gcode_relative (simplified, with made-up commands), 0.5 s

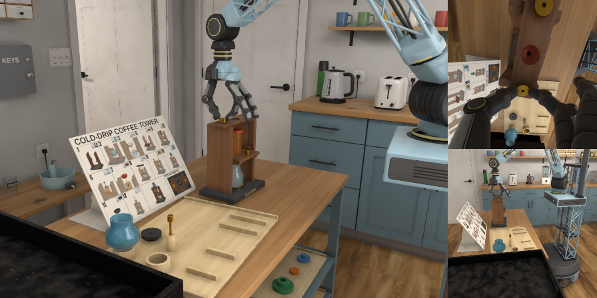R 704 88 1102, -2 1 -100, -100 -3 2, 20, tips 0 -22 175, 30 105 170, 0 22 178, -30 105 171. Camera 104 1268 1358, 43 -86 -28, -89 -45 1

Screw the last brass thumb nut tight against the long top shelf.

G91 G1 X-0.2 Y-0.7 Z2.7 A-0.1 B-0.4 C43.7 S37.6
M100 (thumb) 0.0 -8.7 0.2
M100 (index) 0.0 11.9 -7.9
M100 (middle) 0.0 9.1 0.2
M100 (ring) 0.0 11.6 -8.0
